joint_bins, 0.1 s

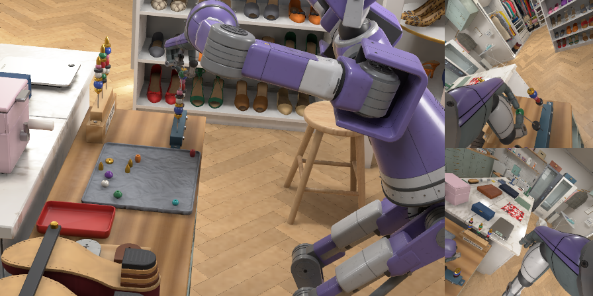R joints 150 58 -68 88 -96 103 -152, 517 -324 420, 0 0 -100, 100 0 0, 96, tips 15 -12 123, 21 106 124, 4 106 125, -13 107 122. L joints 135 13 -97 99 72 -57 52, 508 -136 163, 2 -2 -100, -73 69 -3, 6, tips 18 -31 107, 18 -60 108, 7 -44 64, -10 -42 57. Torso joints 347. Base. Camera 343 1640 879, 2 -89 -46, -99 -7 9

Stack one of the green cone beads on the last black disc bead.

128 128 128 128 128 128 128 255 128 128 128 128 128 128 128 128 128 128 128 128 127 128 127 128 127 129 129 0 128 128 128 128 128 128 128 128 128 128 128 128 128 128 128 128
